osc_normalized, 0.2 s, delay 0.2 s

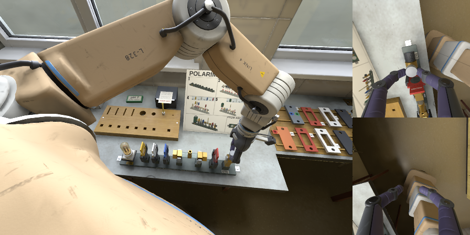R 277 -330 212, -1 0 -100, -95 -32 1, 35, tips 0 -26 146, 0 25 147. L 400 63 139, -1 0 -100, -90 -43 1, 18, tips 0 18 145, 0 -16 146. Base. Head 41 50. Camera 74 48 651, 48 42 -77, 66 -75 0

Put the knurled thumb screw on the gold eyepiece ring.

[0.000, 0.000, 0.000, 0.000, 0.000, 0.000, 0.45, 0.000, 0.000, 0.000, 0.000, 0.000, 0.000, -0.003, -0.002, 0.003, 0.002, 0.001, 0.318, 0.57, 0.000, 0.006, 0.002, 0.000, -0.011, 0.002, 0.000, 0.000, 0.000, 0.000, 0.000]
